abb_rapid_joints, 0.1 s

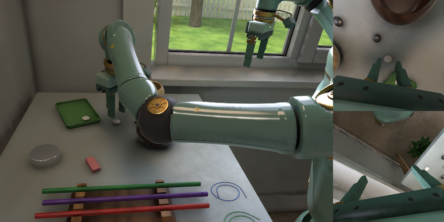R joints 147 42 -96 121 -96 112 -139, 449 -153 175, 0 0 -100, 0 100 0, 110. L joints 99 29 -58 69 122 -139 87, 683 243 43, 0 0 -100, -1 100 0, 34. Torso joints 106. Camera 177 749 437, 49 -73 -48, -80 -59 8
T_ROB_R: MoveAbsJ [146.9,41.8,-96.5,120.6,-95.8,111.9,-138.8], vmax, fine, tool0;
T_ROB_R: g_MoveTo 110.0;
T_ROB_L: MoveAbsJ [99.0,29.0,-58.3,69.0,122.0,-138.7,87.0], vmax, fine, tool0;
T_ROB_L: g_MoveTo 33.6;
Set_torso [105.9];

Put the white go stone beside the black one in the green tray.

T_ROB_L: MoveAbsJ [98.5,28.9,-58.0,68.8,121.3,-138.3,86.5], vmax, fine, tool0;
